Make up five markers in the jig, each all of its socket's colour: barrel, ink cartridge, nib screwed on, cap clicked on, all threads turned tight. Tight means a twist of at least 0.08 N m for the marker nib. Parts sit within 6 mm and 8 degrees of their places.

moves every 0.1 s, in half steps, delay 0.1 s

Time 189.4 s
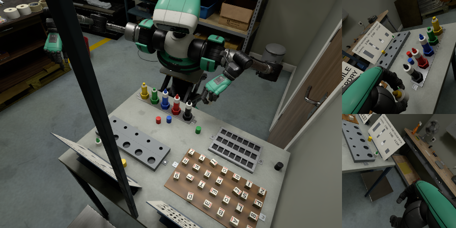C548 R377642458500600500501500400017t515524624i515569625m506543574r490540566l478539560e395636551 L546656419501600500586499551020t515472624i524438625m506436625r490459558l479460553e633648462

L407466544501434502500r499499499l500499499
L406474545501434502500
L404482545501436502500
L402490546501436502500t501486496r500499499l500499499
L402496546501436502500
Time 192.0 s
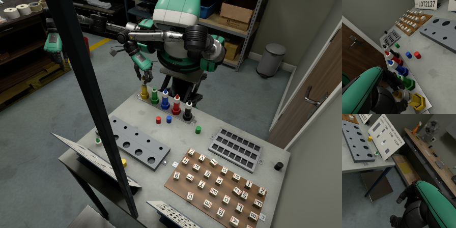C548 R377642458500600500501500400017t515524624i515569625m506543574r490540566l478539560e395636551 L471664454502600503417500556020t515472624i524438625m506436625r490458556l478459551e529604451

L501516502e498514490
L500514500e497518486
L499510498500502500500
L500502500500506500500
L501502502500524500500
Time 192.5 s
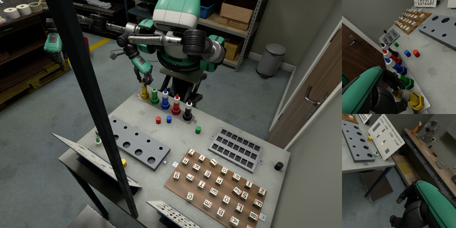C548 R377642458500600499501499400017t515524624i515569625m506543574r490540566l478539560e395636551 L470667454502600503418500557020t515472624i524438625m506436625r490458556l478459551e529607449

L500502500500552500500
L500502500500580500500e538478493
L501502502500598500500e554466496
L501502502500608500500
L501502502500610500500e575492467
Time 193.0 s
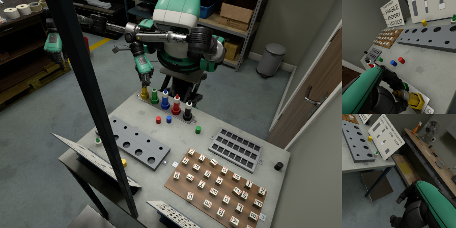C548 R377642458500600499501499400017t515524624i515569625m506543574r490540566l478539560e395636551 L470667454503600502466500594020t516472624i524438625m506436625r490458556l478459551e540602446

L501502502500610500500
L501502502500612500500e587520454
L501502502500612500500
L501502502500612500500e591548452
L501502502500610500500
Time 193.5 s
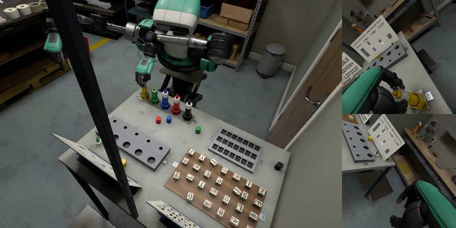C548 R377642458500600499501499400017t515524624i515569625m506543574r490540566l478539560e395636551 L470667454503600499561499580020t516472624i524438625m506436625r490458556l478459551e562608434

L501502504500610500500
L501502502501610502500e560574466
L503502501501608502500
L503502501501606502500
L501502502500606500500
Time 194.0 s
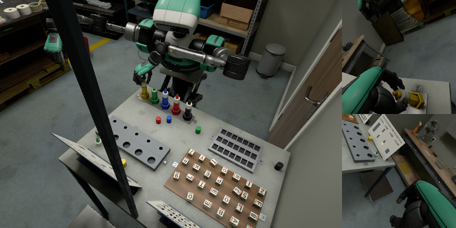C548 R377642458500600499501499400017t515524624i515569625m506543574r490540566l478539560e395636551 L471667455501600497600499494020t515472624i524438625m506436625r490458556l478459551e574626426

L500502500502606499500
L502502499502608499500t500486496i498507498r500499500e447552487
L502502499502610499500
L501502502500612500500
L500502500502612499500e408522510
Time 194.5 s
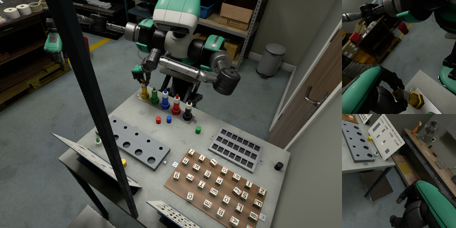C548 R377642458500600499501499400017t515524624i515569625m506543574r490540566l478539560e395636551 L471667455498600498551499414020t515472624i524437625m506436625r490457556l478459551e559640423

L500502500502610499500
L500502500500610500500e403496526
L500502500499612498500e411466536
L500502500499608498500e426444542
L499502503499596498500e445420547
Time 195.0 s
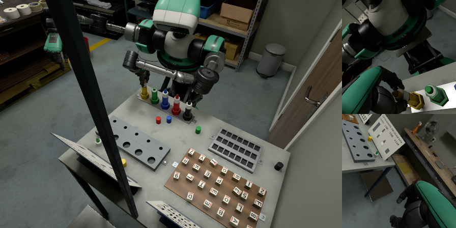C548 R377642458500600500501500400017t515524624i515569625m506543574r490540566l478539560e395636551 L471667454497600502455500411020t515472624i523438625m506437625r490457556l478459551e536635430

L500502500499574498500e464412547
L500502500500540500500
Lt498486497i499507499m501506498
hold
hold
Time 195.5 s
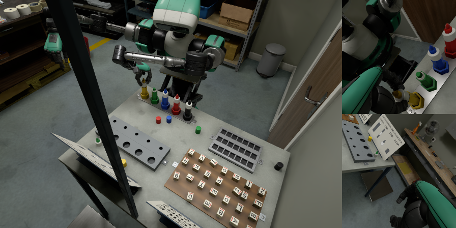C548 R377642458500600500501500400017t515524624i515569625m506543574r490540566l478539560e395636551 L471667454498600504422501437020t515473624i524438626m506437625r490457556l478459551e531624436

L501502502497498499500t500491498i499504499m500504499
L499502503497496499500t501498500i500500499m499501500
L499502503500494500500t501500500i500499500m499499500
L501502502500486500500t501501500i500498500m500499500
L500502500500462500500t501502499i500497500m500498499e524492489
